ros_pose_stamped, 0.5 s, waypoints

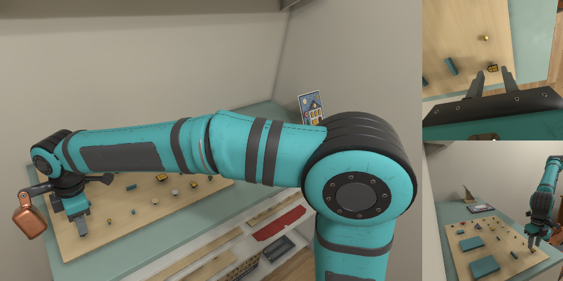R 734 131 835, -1 0 -100, -92 39 1, 38. Camera 247 365 1417, 40 -73 -55, -85 -52 8
pose: {position: {x: 0.7343, y: 0.1309, z: 0.8354}, orientation: {x: 0.554, y: -0.832, z: -0.002, w: 0.002}}
gripper: {position: 0.0380}

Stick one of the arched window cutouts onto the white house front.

pose: {position: {x: 0.7345, y: 0.1304, z: 0.8138}, orientation: {x: 0.558, y: -0.830, z: 0.001, w: 0.000}}
